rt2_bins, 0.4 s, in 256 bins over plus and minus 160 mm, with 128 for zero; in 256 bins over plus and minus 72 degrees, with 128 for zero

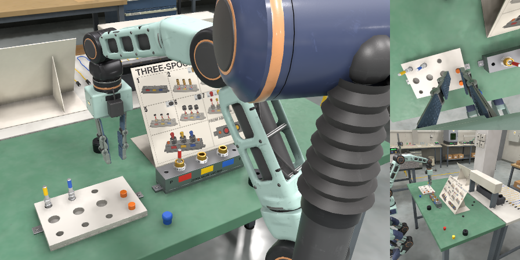R 551 140 140, 2 -1 -100, -1 -100 1, 28. Base. Camera -265 410 695, 73 -46 -50, -52 -85 2

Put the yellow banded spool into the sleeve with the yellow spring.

0 140 202 123 129 129 128 203 128 128 128
